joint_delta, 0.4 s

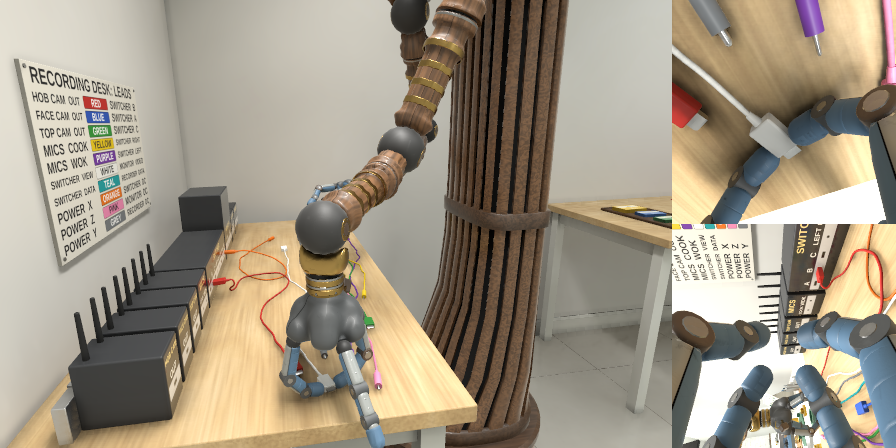R joints -54 -36 5 107 -113 -21 -13, 441 -5 176, 85 50 -15, -45 57 -69, 38, tips 0 -29 179, 29 0 179, 0 28 179, -28 0 179. L joints -10 22 71 76 -21 -83 -39, 493 588 0, 0 1 -100, -95 -32 0, 18, tips 0 18 162, 146 0 157, 0 -19 162, -146 0 158. Torso joints 599. Base. Camera 556 1164 436, -14 -96 -25, -99 15 -3

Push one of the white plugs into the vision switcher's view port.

R501500500501501501499501t500500500i500500500m500500500r500500499 L502500500496499502500484t500497498i491500507m500505496r512500510 B500500500
